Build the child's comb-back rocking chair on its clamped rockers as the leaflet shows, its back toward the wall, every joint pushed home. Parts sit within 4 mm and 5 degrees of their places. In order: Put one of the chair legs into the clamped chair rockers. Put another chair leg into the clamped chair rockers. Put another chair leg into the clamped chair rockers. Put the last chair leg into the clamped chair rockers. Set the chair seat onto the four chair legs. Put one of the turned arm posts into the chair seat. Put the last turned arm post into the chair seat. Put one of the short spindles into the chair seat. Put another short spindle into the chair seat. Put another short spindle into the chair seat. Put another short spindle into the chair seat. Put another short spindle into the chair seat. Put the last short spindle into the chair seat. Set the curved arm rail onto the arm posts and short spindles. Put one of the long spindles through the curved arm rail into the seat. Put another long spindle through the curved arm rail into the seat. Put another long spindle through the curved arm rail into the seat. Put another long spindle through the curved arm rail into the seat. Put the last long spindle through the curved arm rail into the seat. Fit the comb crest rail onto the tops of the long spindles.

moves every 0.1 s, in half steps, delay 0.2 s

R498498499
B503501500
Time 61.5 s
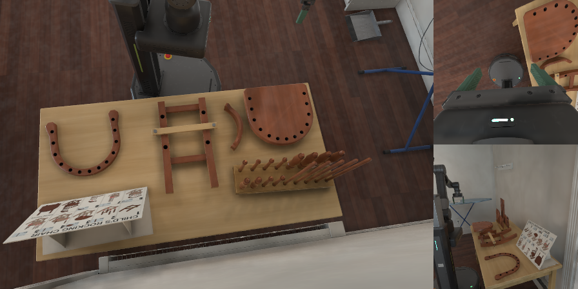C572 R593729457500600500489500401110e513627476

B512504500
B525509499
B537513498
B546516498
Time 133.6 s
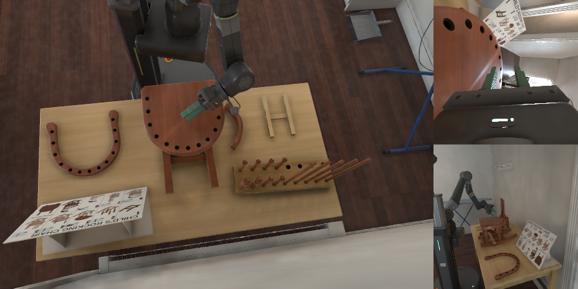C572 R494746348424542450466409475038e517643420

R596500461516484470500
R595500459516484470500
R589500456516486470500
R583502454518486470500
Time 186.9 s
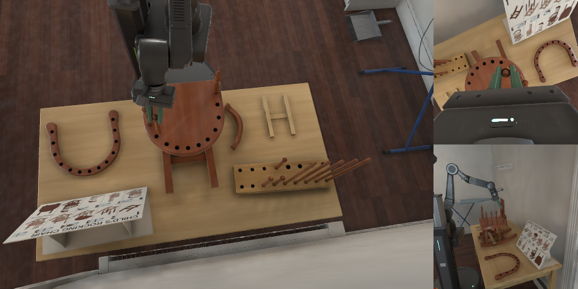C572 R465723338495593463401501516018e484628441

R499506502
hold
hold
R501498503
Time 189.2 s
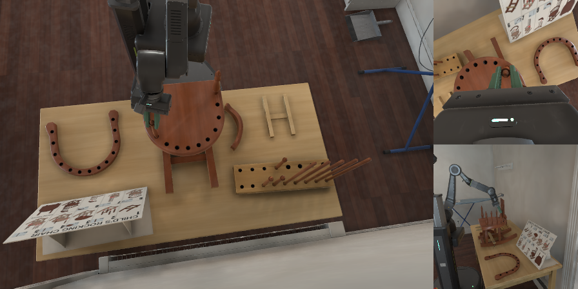C572 R464734338493593463401500517017e484630435

hold
hold
hold
hold
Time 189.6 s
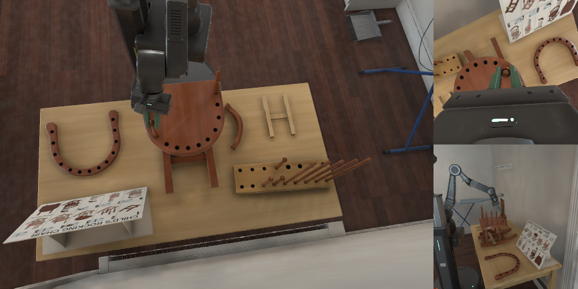C572 R464735337493593464401500517030e484630435

hold
hold
hold
hold
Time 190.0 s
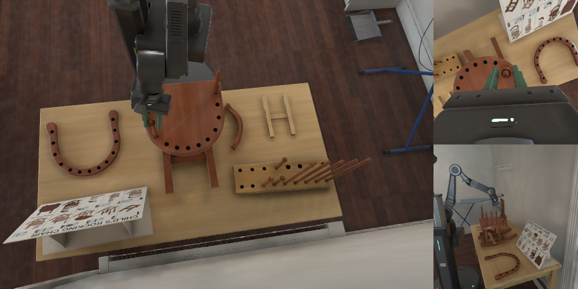C572 R464735338493593463401500517030e484630435

hold
hold
hold
R502474501
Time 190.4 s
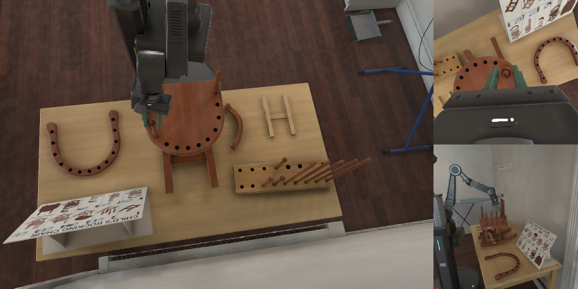C572 R464735338493593463401500517030e484630435

R502450501500500500505
R501436503
R504438501
R517448496500498500500
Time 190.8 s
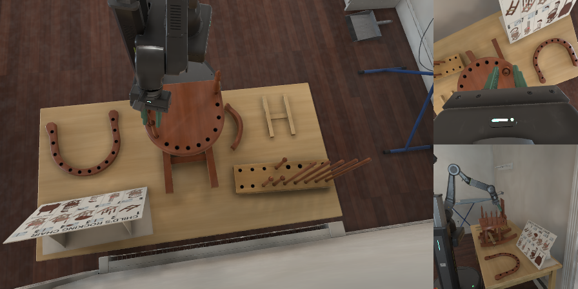C572 R464726338493593463401500517030e484628439

R536466490500496500500
R561490485500496500500
R585512478500494500500
R595528474500492500500
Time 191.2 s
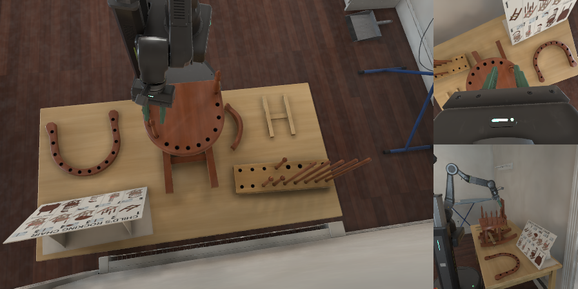C572 R472719335494593463401500515035e485628441

R595536474500490500500
R595540474498488499500
R593542475499486497500
R593544475501484498500
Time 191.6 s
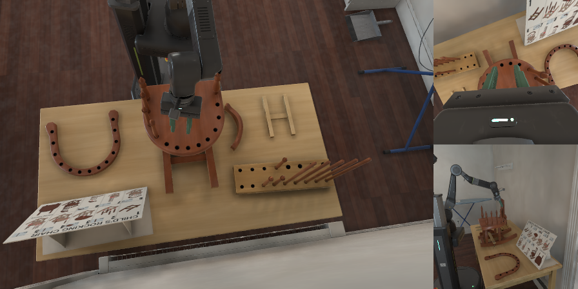C572 R495727328497593463400499506035e492631433

R593546475500484500500
R595544476498484499500
R595544476498482499500
R593542475498480499500
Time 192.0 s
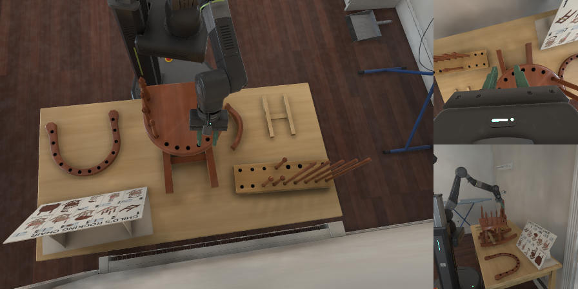C572 R516738322502593463400500494035e501636424

R591544474501480498500
R591544474501482498500
R593544475498484499500
R592544477498486499500
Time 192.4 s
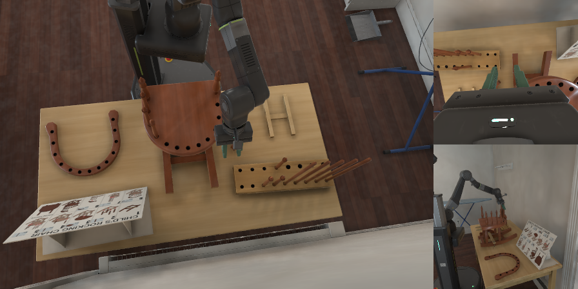C572 R534747316507593464402500481035e511644414

R590544476500486500500
R588546475500488500500
R588550477498490499500
R581556479499492497500
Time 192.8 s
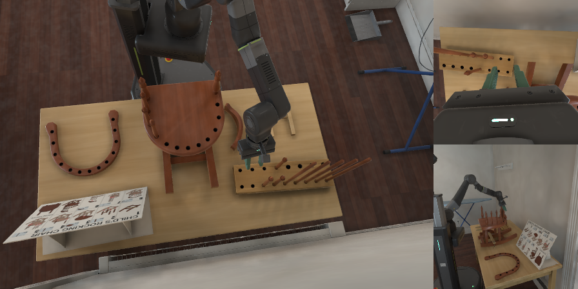C572 R555757310510593465404499471035e523655406

R572560480499492497500
R550556487
R526544495500496500500
R509522499
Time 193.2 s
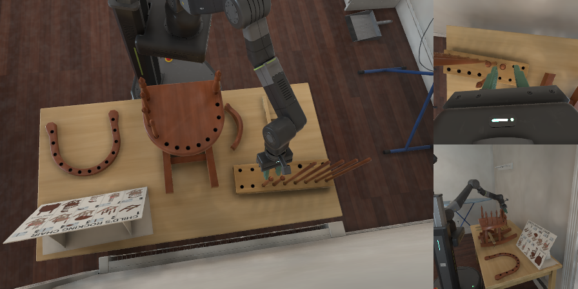C572 R570770305512593465406500466035e532668400

hold
hold
hold
R497498503
hold
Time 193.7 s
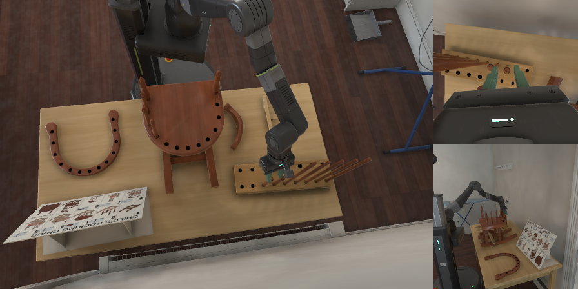C572 R572774305513593465406500465035e534671399

R497508501
R496524500498500499500
R495538502
R497542503
R499538502
